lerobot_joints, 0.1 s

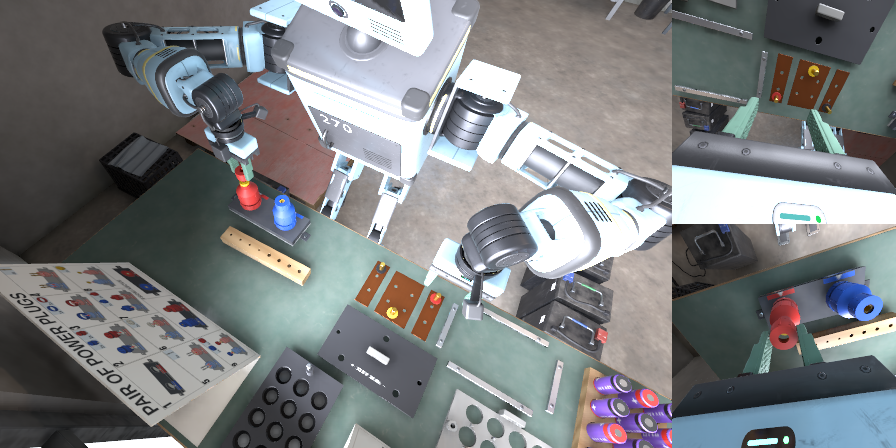R joints 121 50 -85 136 100 -94 -91, 340 -185 151, 0 0 -100, 5 100 0, 35. L joints 124 78 -85 126 -80 99 -131, 376 359 173, 0 -2 -100, 0 -100 2, 68. Torso joints 423. Base. Camera 686 270 754, -47 -25 -85, -51 86 3
{"right_j1.pos": 121.2, "right_j2.pos": 50.3, "right_j3.pos": -85.4, "right_j4.pos": 136.3, "right_j5.pos": 99.9, "right_j6.pos": -93.7, "right_j7.pos": -90.6, "right_grip.pos": 32, "left_j1.pos": 123.8, "left_j2.pos": 78.0, "left_j3.pos": -85.1, "left_j4.pos": 126.1, "left_j5.pos": -79.7, "left_j6.pos": 99.2, "left_j7.pos": -130.9, "left_grip.pos": 62, "t1.pos": 423.1, "forward.pos": 0.0, "left.pos": 0.0, "turn_left.pos": 0.0}

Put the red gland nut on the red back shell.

{"right_j1.pos": 120.5, "right_j2.pos": 50.3, "right_j3.pos": -85.8, "right_j4.pos": 136.5, "right_j5.pos": 98.8, "right_j6.pos": -93.3, "right_j7.pos": -90.5, "right_grip.pos": 0, "left_j1.pos": 123.8, "left_j2.pos": 78.0, "left_j3.pos": -85.1, "left_j4.pos": 126.1, "left_j5.pos": -79.7, "left_j6.pos": 99.2, "left_j7.pos": -131.0, "left_grip.pos": 62, "t1.pos": 423.2, "forward.pos": -0.2, "left.pos": 0.0, "turn_left.pos": 0.0}
